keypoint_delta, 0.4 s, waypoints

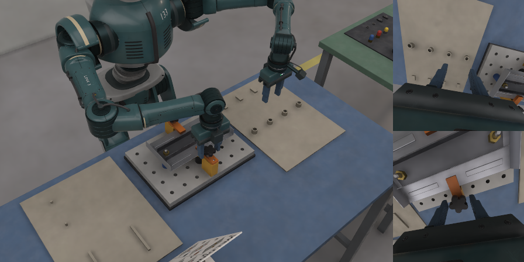R 68 998 876, 1 100 1, 85 -1 53, 51. L 283 947 1088, 0 100 0, -78 0 -62, 50. Base. Camera 1971, 2 72 69, 100 -3 0

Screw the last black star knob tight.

R500499499544500512457501489 L500500500 B500500500
